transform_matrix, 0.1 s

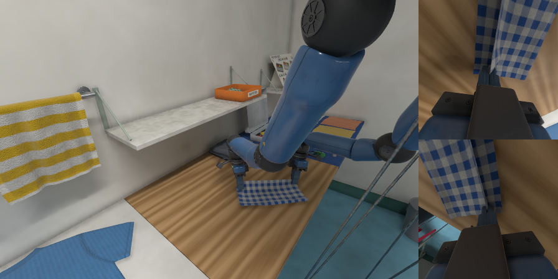R 465 -71 807, -10 16 -98, 96 -23 -14, 2. L 519 187 807, -16 -5 -99, -96 23 14, 6. Base. Camera -193 504 1408, 89 -22 -41, -27 -96 -6
right matrix: 0.248 0.963 -0.102 0.465 0.961 -0.231 0.155 -0.071 0.126 -0.136 -0.983 0.807; gripper: 0.002
left matrix: -0.220 -0.963 -0.158 0.519 -0.972 0.230 -0.046 0.187 0.080 0.143 -0.986 0.807; gripper: 0.006
base: 0.000 0.000 0.000

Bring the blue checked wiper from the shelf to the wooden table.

right matrix: 0.250 0.963 -0.104 0.469 0.960 -0.232 0.158 -0.073 0.128 -0.139 -0.982 0.806; gripper: 0.006
left matrix: -0.220 -0.962 -0.160 0.522 -0.972 0.229 -0.042 0.187 0.077 0.146 -0.986 0.806; gripper: 0.000
